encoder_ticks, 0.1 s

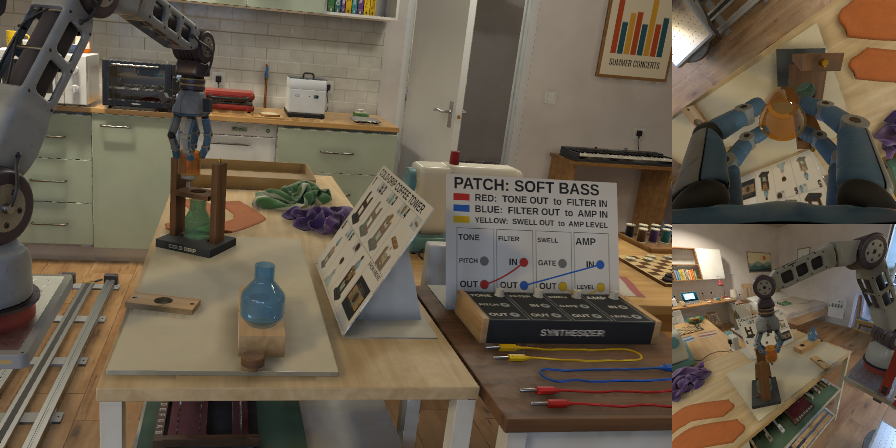R joints -59 29 82 0 70 -1, 610 514 259, 0 -2 -100, 51 86 -2, 37, tips 19 -28 146, 18 25 146, -18 23 146, -18 -27 147. Torso joints 373. Base. Camera 663 -1099 547, 19 95 -27, 98 -17 8
1381,2378,2976,2045,2849,2038,37,19,-28,146,18,25,146,-18,23,146,-18,-27,147,373,0,0,2048

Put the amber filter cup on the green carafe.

1381,2434,2895,2047,2870,2045,22,18,-20,144,18,9,141,-18,11,142,-18,-9,142,373,0,0,2048
